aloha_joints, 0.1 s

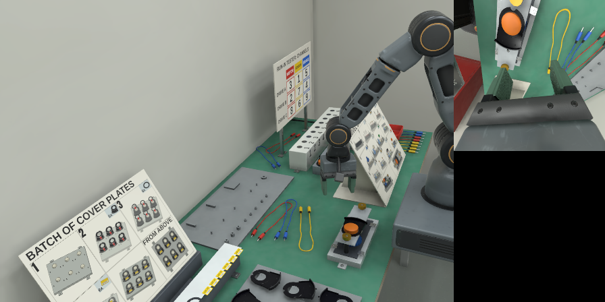R joints -18 12 135 0 33 78, 360 94 193, 0 0 -100, 87 50 0, 70. Torso joints 580. Base. Camera 36 1154 878, 50 -75 -44, -85 -51 -11
[-0.306, 0.206, 2.353, -0.004, 0.584, 1.357, 0.74, 0.580, 0.000, 0.000, 0.000]

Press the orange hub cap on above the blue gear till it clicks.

[-0.291, 0.228, 2.339, -0.007, 0.575, 1.343, 0.74, 0.580, 0.000, 0.000, 0.000]
